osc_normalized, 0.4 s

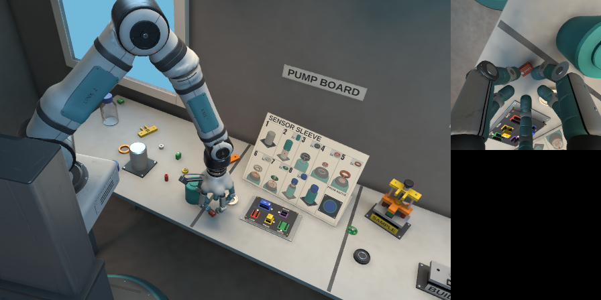R 287 -354 822, 0 0 -100, 84 -55 0, 36, tips 0 -26 147, 25 -8 146, 15 21 147, -15 21 147, -25 -8 147. Base. Camera -483 -491 1754, 74 11 -67, 21 -98 6

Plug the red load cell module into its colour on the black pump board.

[-0.007, 0.019, -0.201, 0.000, 0.000, 0.000, 0.54, 0.000, 0.000, 0.000, 0.000, 0.000, 0.000, 0.000, 0.000, 0.000, 0.000, 0.000, 0.000, 0.000, 0.000, 0.000, 0.000, 0.000, 0.000]
